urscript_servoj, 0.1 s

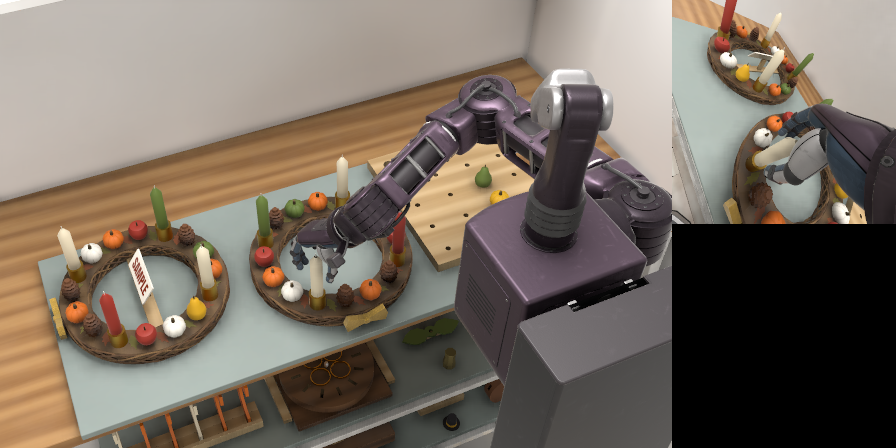R joints 88 -3 -102 112 -133 78 -86, 363 188 994, -3 2 -100, 87 50 -2, 44, tips 13 11 104, 19 67 106, 5 68 105, -8 34 52, -18 33 47. Torso joints 726. Base. Camera -514 516 2074, 64 -27 -72, -40 -92 -1
servoj([1.5402, -0.0502, -1.7731, 1.9586, -2.3168, 1.3606, -1.5051])
rq_move(117)
set_thumb([0.013, 0.011, 0.104])
set_index([0.019, 0.067, 0.106])
set_middle([0.005, 0.068, 0.105])
set_ring([-0.008, 0.034, 0.052])
set_little([-0.018, 0.033, 0.047])
set_torso([0.726])
set_base([0.000, 0.000, 0.0000])

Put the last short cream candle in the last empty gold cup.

servoj([1.5437, -0.0500, -1.7695, 1.9605, -2.3123, 1.3625, -1.5056])
rq_move(113)
set_index([0.019, 0.068, 0.106])
set_ring([-0.008, 0.034, 0.054])
set_little([-0.018, 0.034, 0.049])
set_base([0.000, 0.000, 0.0001])
